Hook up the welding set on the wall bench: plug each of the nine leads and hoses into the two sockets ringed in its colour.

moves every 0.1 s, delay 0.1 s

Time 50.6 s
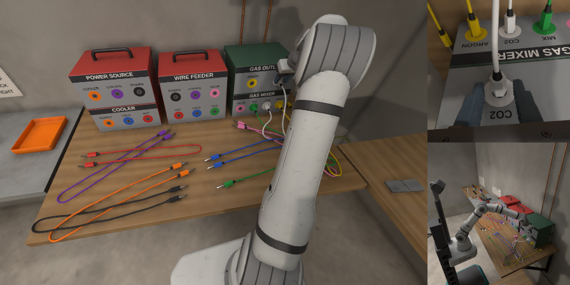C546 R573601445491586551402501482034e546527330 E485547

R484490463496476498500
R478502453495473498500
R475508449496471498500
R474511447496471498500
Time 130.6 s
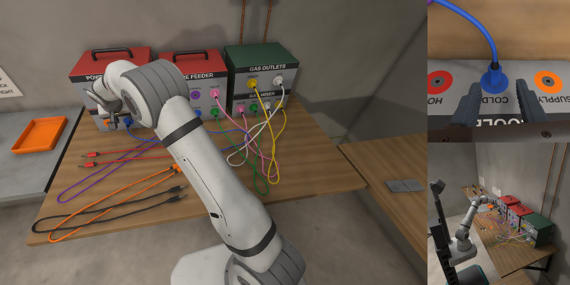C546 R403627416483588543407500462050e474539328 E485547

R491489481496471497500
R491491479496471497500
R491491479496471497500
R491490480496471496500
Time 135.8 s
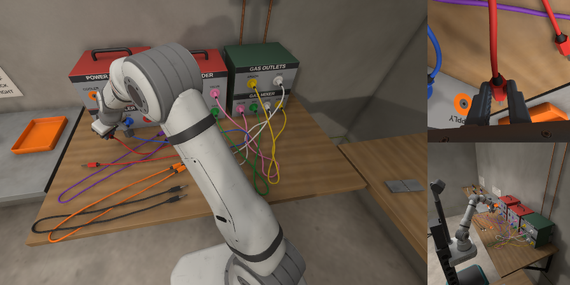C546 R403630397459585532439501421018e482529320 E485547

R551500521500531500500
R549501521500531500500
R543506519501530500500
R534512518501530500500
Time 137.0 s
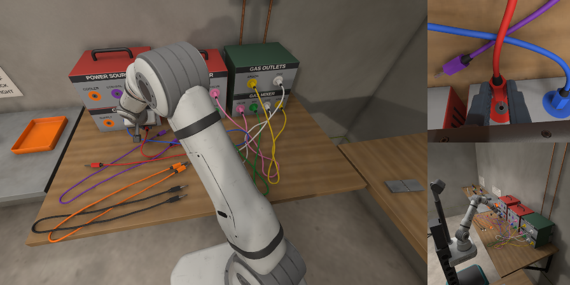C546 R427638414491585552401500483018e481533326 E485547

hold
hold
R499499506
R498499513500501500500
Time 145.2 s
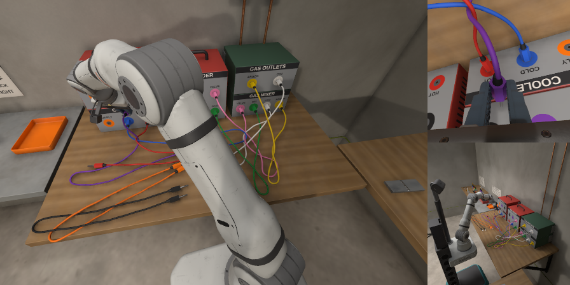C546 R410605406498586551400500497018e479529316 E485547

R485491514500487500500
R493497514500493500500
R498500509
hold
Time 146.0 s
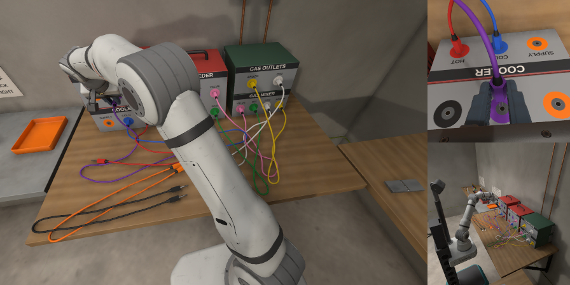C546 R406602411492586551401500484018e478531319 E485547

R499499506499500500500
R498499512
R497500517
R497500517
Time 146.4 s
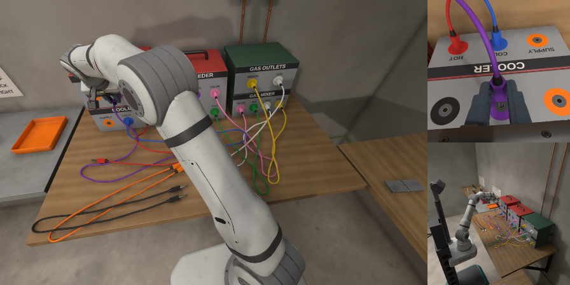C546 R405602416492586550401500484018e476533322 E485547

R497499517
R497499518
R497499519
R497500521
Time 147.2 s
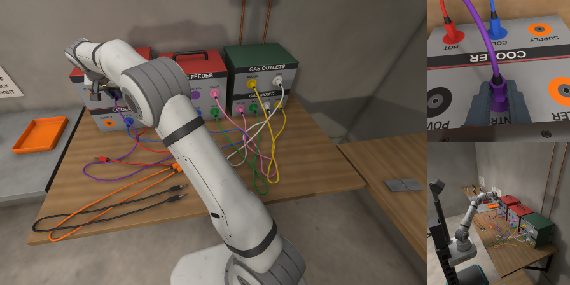C546 R404602422493588548401500484018e473540329 E485547

R501499499
R501499498
hold
R501498498
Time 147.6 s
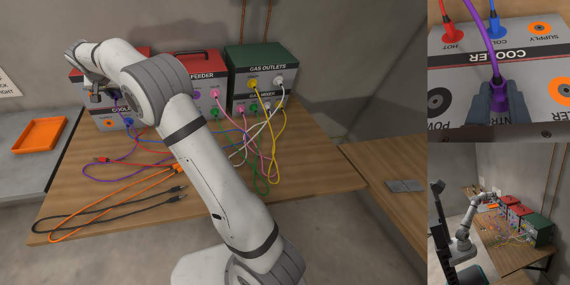C546 R404603421492587549401500484018e474538326 E485547

hold
hold
R500499499500500500500
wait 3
R500499499500500500516
hold
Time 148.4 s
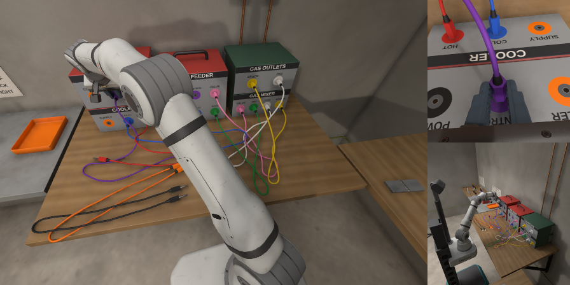C546 R404603421492587549401500484018e474538326 E485547

hold
hold
R501500500
hold
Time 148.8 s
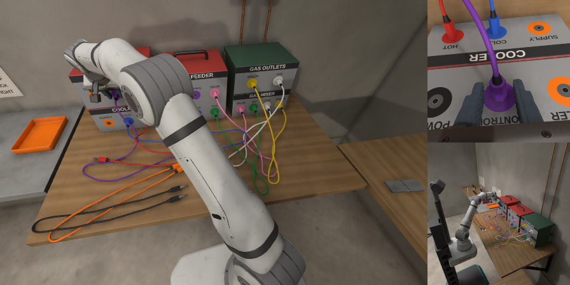C546 R404602421492587549401500484034e474538326 E485547

R501497499
R501491497500499500500
R501484493499495499500
R501479485497488499500
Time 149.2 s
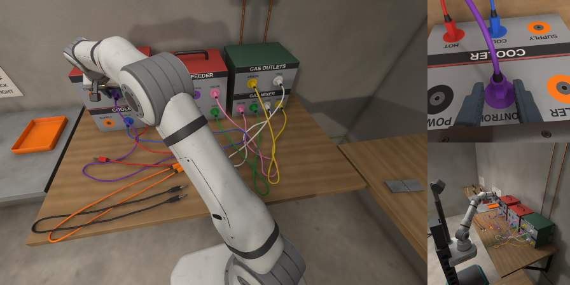C546 R405599420491587549402500482034e475536325 E485547

R501482476496481499524
R502494466495475498500
R502507459494472497500
R502516455494471496500
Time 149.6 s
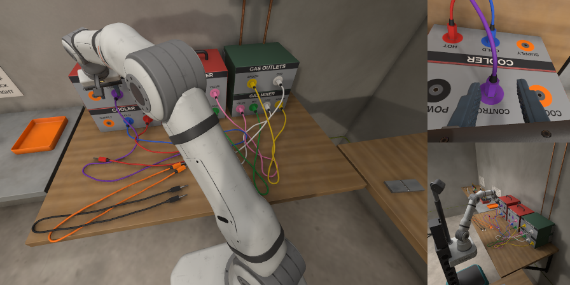C546 R405596408480590538412501452052e481529319 E485547

R503518454494471496500
R504518453495470496500
R504518453495470495500
R504519453496470495500
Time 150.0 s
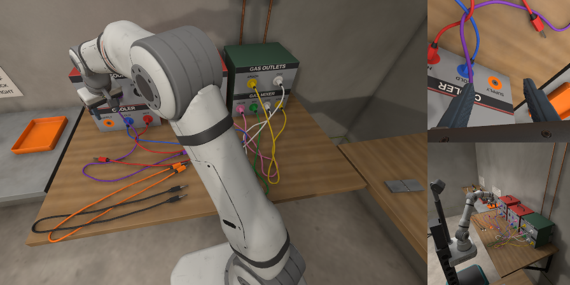C546 R406605387473594520443501418058e486523313 E485547

R503519458497471494500
R502519468497471494500
R501518481498474494500
R499516493498480496500
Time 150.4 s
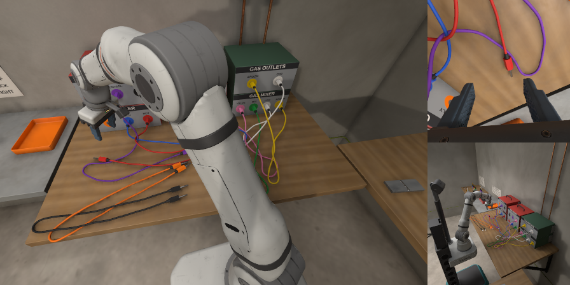C546 R406611376475596508473501404058e486523311 E485547

R498511500499487497500
hold
R500501502
hold
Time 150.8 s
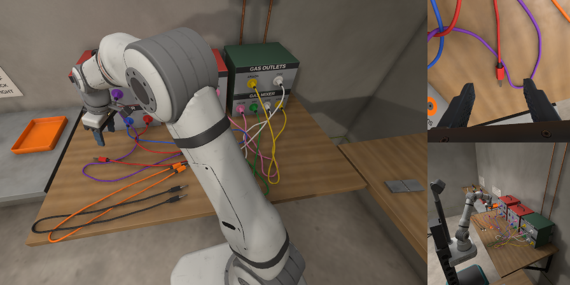C546 R406614376477597504485501401058e484525313 E485547

hold
R495509501500500502470
R490521501501501505500
R481538502501502510500
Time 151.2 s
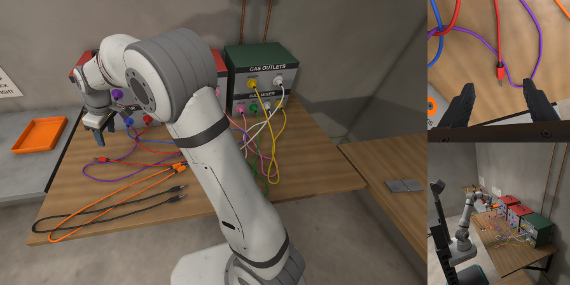C546 R403620376473596505484501401044e483526314 E485547

R475548502502502513500
R473552503502502515500
R473548503503503514500
R478539504502503511500
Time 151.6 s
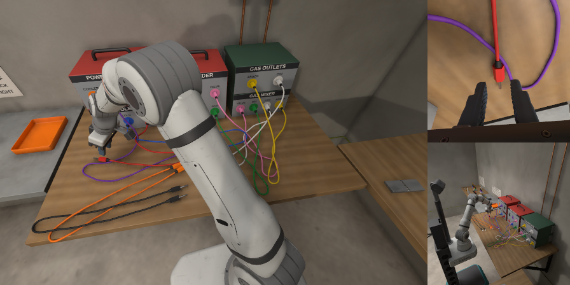C546 R393639377456589509480501402028e477532319 E485547

R483530503502502507500
R488521503
R491514501
R495506500500500501500
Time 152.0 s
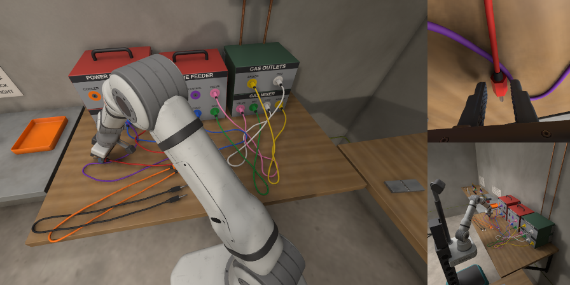C546 R388647378452587511479501402028e472537323 E485547

hold
hold
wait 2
R500500500500500500472
hold
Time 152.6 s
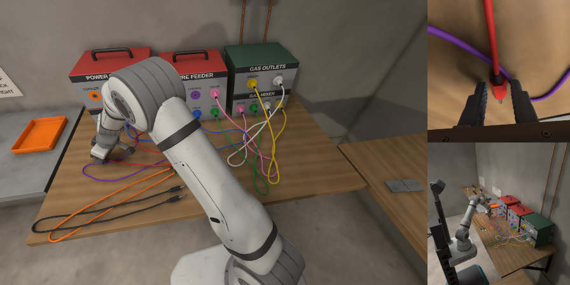C546 R388647378451587511479501402028e471538323 E485547

hold
hold
hold
hold
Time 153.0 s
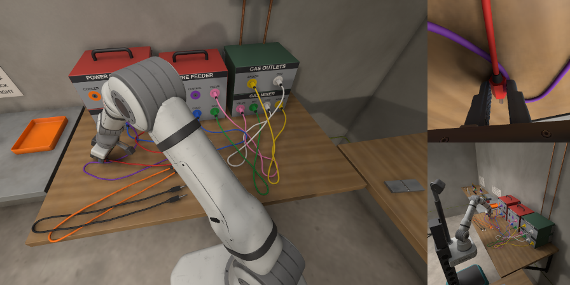C546 R388647378451587511480501402018e471538323 E485547

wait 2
R502494500
R505485500500501500500
R507469500500505500500
R508456499500509500500
R506443500500512500500
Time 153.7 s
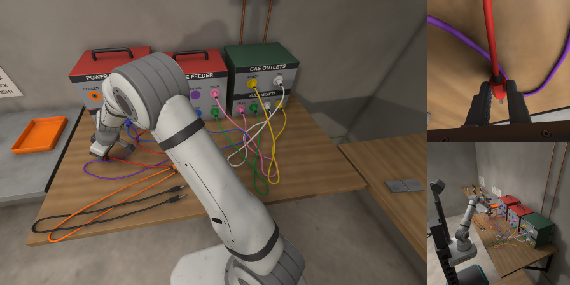C546 R390637378452587514473501404018e476532319 E485547

R504435501500514500500
R501430502500515500500
R502430502500515500500
R508437503500515500500
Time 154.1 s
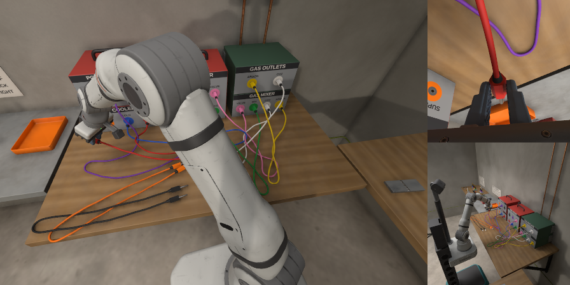C546 R391613379455586522457501410018e484523310 E485547

R519448507500516500500
R537467512500516500500
R554484517500515500500
R566496520500515500500
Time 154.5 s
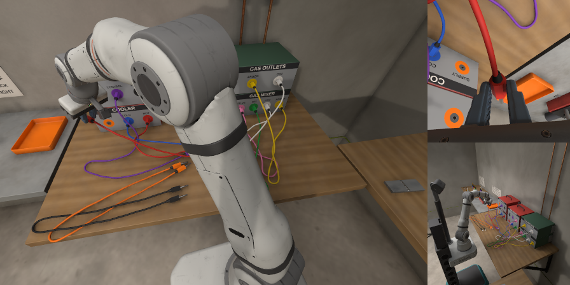C546 R402595382460586531439501421018e494517303 E485547

R569499521500515500500
R570500520500515500500
R570501520500515500500
R568503521501515499500
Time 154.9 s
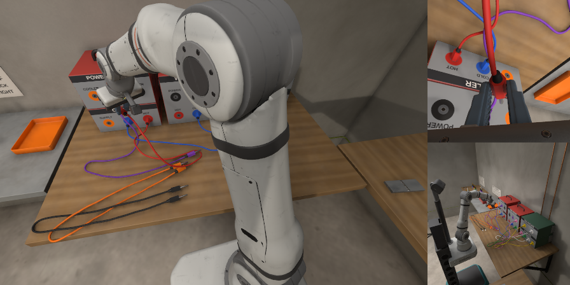C546 R433594391467586540423500437018e507512298 E485547

R563508521501515499500
R550523523500515499500
R537540525500516500500
R524555527500516500500
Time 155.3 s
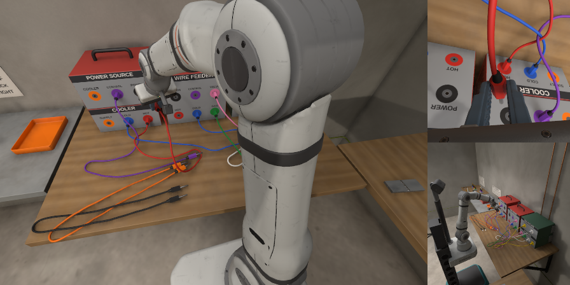C546 R454603399476586546411500454018e510512299 E485547

R518562526500515500500
R515562526500515499500
R513559527501514499500
R508546528501513500500
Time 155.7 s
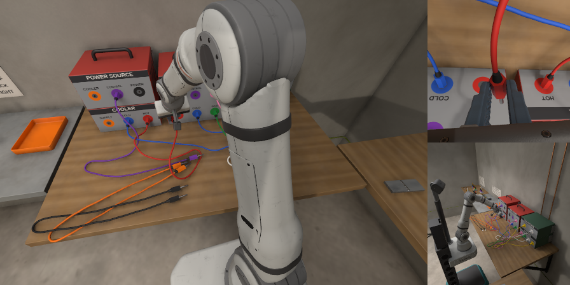C546 R461627410487586549404501473018e503519315 E485547

R503533527501511501500
R499518522500507500500
R498510516500503500500
R499503509
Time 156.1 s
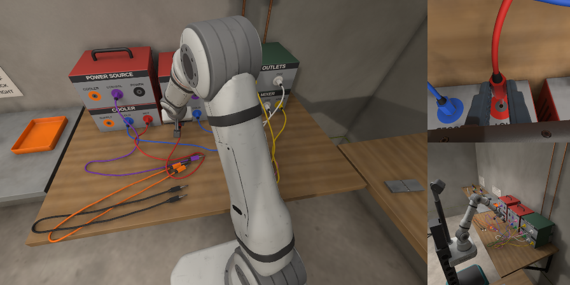C546 R462637418492586551401500484018e499525325 E485547

hold
hold
hold
hold
R499499506
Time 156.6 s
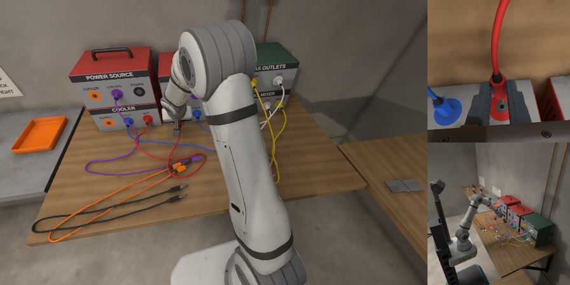C546 R462637419491586551401500484018e499526326 E485547

R498499513500501500500
R497500518
R497500517
R497499517
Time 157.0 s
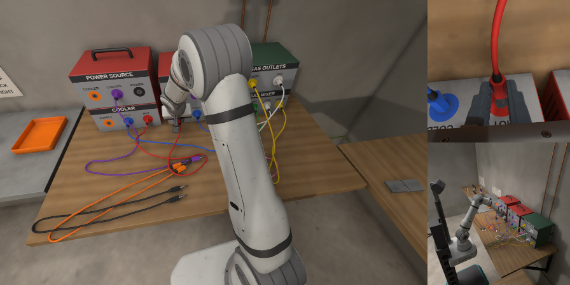C546 R461637425492586551401500485018e498528329 E485547

R497499518501500500500
R496499521
R496499522
R496499521
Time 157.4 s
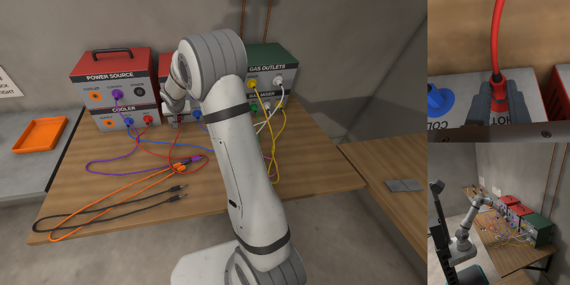C546 R460637431493587549401500485018e497531334 E485547

R498499514
hold
hold
R499499506
R500499500
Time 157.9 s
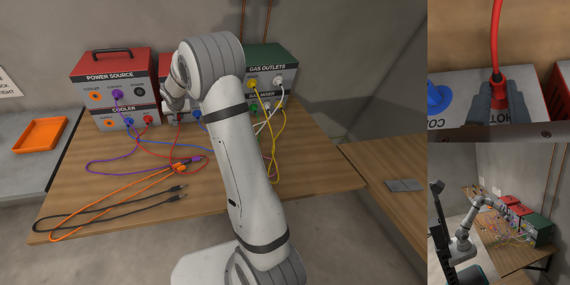C546 R460637431493587549401500485018e497531334 E485547

R501499498
hold
hold
R500500499500500500516
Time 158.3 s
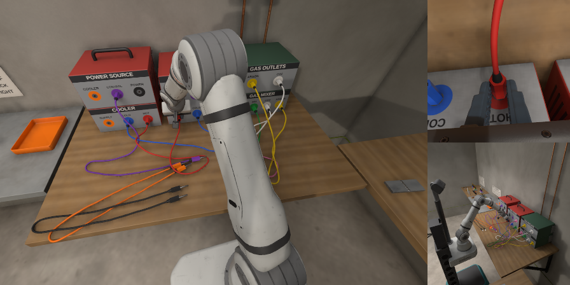C546 R460637430492585551401500485018e497530332 E485547

hold
hold
hold
R500498499
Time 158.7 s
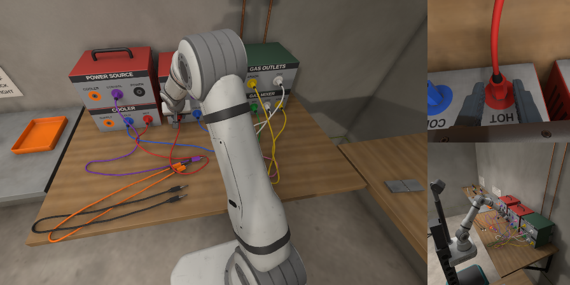C546 R460637430492585551401500485034e497530332 E485547

R501493497
R502486495499503500500
R503477489498510500500
R503472482497517499524
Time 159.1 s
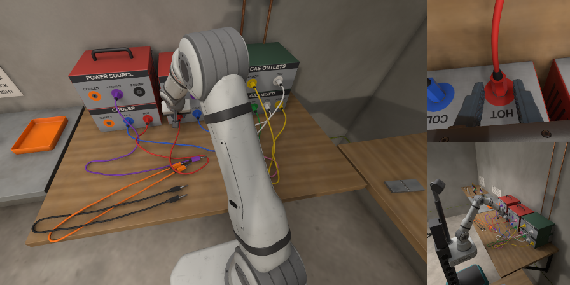C546 R461632428495586551400500490034e498528329 E485547

R504476473495523500500
R505483466494528500500
R505488463494530501500
R504490460494530501500
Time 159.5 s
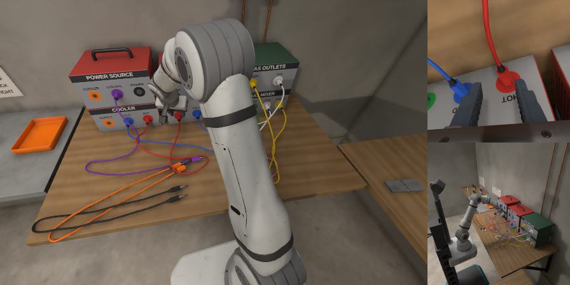C546 R462624415511589543403500526053e497523321 E485547

R504490460494530502500
R504491460494530503500
R503491460495530503500
R502491459495530504500
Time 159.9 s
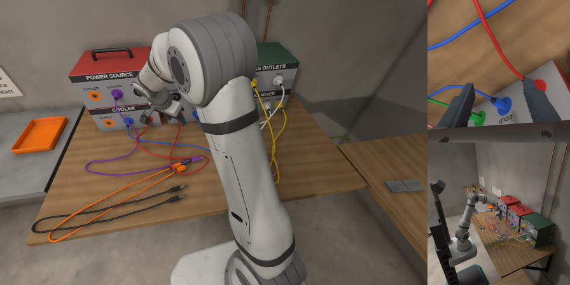C546 R463620399523593530422499563058e497520315 E485547

R501490459495530505500
R501490460495530505500
R501490460496530505500
R501491461497528505500
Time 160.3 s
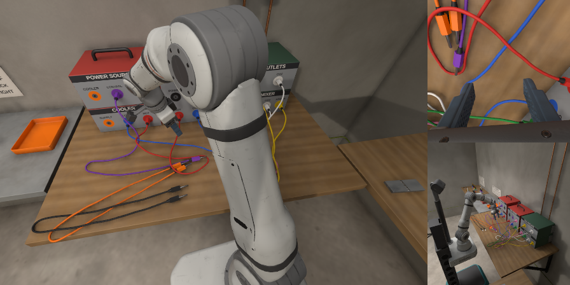C546 R463617383525596514454499589058e499517309 E485547

R501492468498522504500
R501494477498515503500
R500497488499508501500
hold
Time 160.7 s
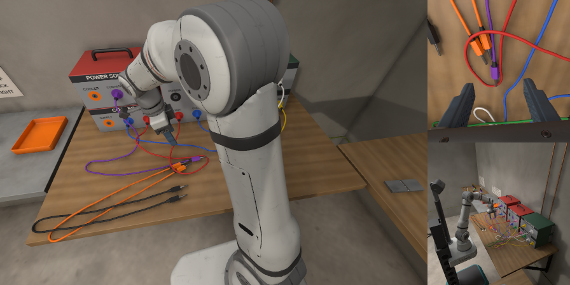C546 R463614374523597507476499597058e502515304 E485547

hold
hold
hold
R500500500
R502505501500500499470
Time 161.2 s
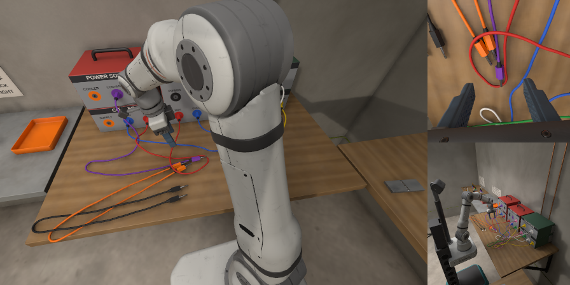C546 R463614373524597507477499597058e502515304 E485547

R507515502501500497500
R514529503502500493500
R522543505503500489500
R526551507503500486500
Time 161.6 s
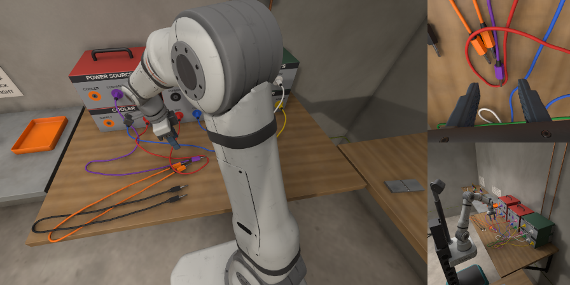C546 R470627375534594509477499597032e498517308 E485547

R527551508504500486500
R524543506503499488500
R520534504502499492500
R514524503502500495500
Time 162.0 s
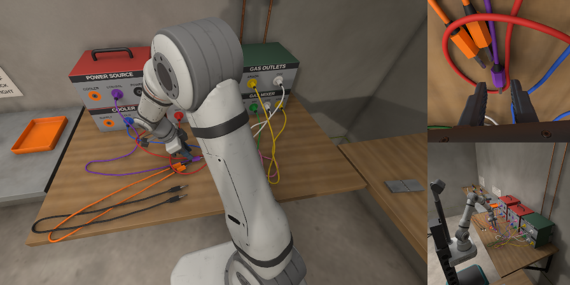C546 R479644377547587512476500597028e491524318 E485547

R510517503
R506510501
hold
hold
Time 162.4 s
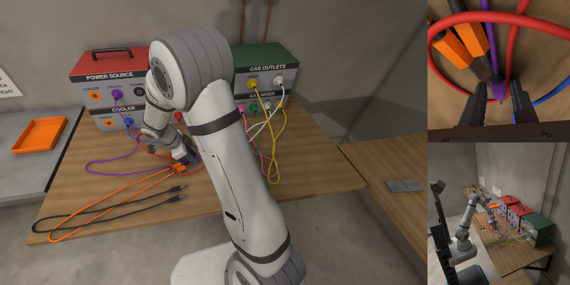C546 R481647377548587513476499597028e490526321 E485547

hold
hold
R499499500
R499498500
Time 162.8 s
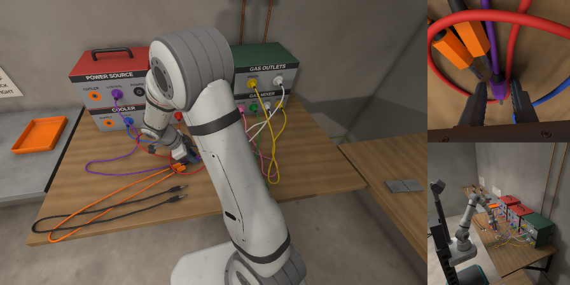C546 R481647377548587513476499597028e490526321 E485547

hold
hold
hold
R500500500500500500472
hold
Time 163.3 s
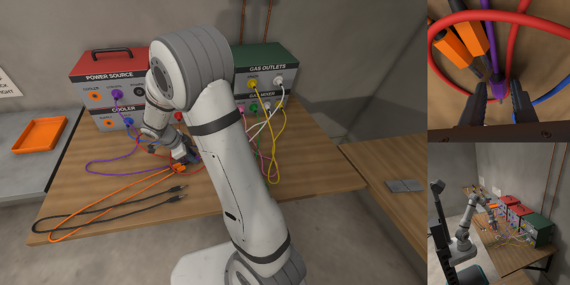C546 R480647377548587513476499597022e490526320 E485547

hold
hold
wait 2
R494498498
R486497496499499500500
